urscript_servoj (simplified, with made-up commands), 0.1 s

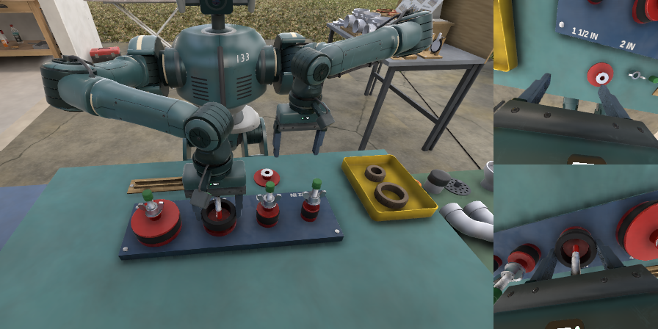R joints 105 14 -100 79 -75 86 -116, 498 -25 56, 0 0 -100, -1 -100 0, 71. L joints 127 49 -111 124 -66 83 -110, 349 175 92, 0 0 -100, 0 -100 0, 91. Torso joints 267. Base. Camera 837 -4 473, -76 8 -65, 10 99 1
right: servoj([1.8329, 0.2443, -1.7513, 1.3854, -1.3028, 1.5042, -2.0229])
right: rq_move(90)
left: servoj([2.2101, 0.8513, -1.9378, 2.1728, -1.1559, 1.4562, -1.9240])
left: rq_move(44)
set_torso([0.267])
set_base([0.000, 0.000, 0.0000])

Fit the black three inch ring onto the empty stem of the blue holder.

right: servoj([1.8279, 0.2445, -1.7536, 1.3872, -1.3070, 1.4996, -2.0218])
right: rq_move(113)
set_base([0.000, 0.000, -0.0001])
